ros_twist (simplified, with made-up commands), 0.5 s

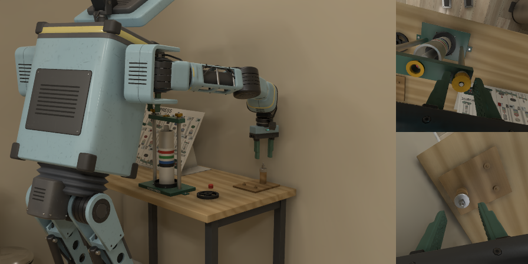R 619 -340 124, 0 0 -100, -87 49 0, 51. L 384 31 311, 0 0 -100, 25 97 0, 37. Base. Camera -1302 -1256 570, 83 53 -16, 54 -84 0

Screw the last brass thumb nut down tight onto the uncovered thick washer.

right_twist: {linear: {x: 0.000, y: 0.000, z: 0.000}, angular: {x: 0.00, y: 0.00, z: 0.00}}
right_gripper: {position: 0.051}
left_twist: {linear: {x: 0.001, y: -0.002, z: 0.001}, angular: {x: 0.01, y: 0.00, z: 2.07}}
left_gripper: {position: 0.037}
cmd_vel: {linear: {x: 0.000, y: 0.000}, angular: {z: 0.000}}
